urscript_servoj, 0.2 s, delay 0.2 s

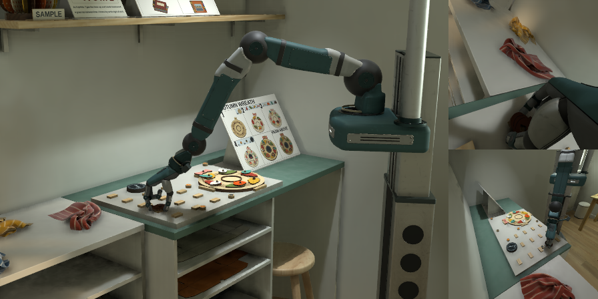R joints -6 68 86 -11 8, 689 85 33, 0 9 -100, 100 -1 0, 20, tips 15 23 124, 15 72 125, 6 44 69. Torso joints 767. Base. Camera 251 1897 676, 12 -96 -24, -99 -12 0
servoj([-0.1031, 1.1909, 1.4977, -0.2004, 0.1421])
rq_move(203)
set_thumb([0.015, 0.023, 0.124])
set_index([0.015, 0.072, 0.125])
set_middle([0.006, 0.044, 0.069])
set_torso([0.767])
set_base([0.000, 0.000, 0.0000])

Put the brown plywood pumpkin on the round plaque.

servoj([-0.1287, 1.1860, 1.4983, -0.2095, -0.2909])
rq_move(242)
set_thumb([0.015, 0.028, 0.123])
set_index([0.015, 0.068, 0.125])
set_base([0.000, 0.000, -0.0004])
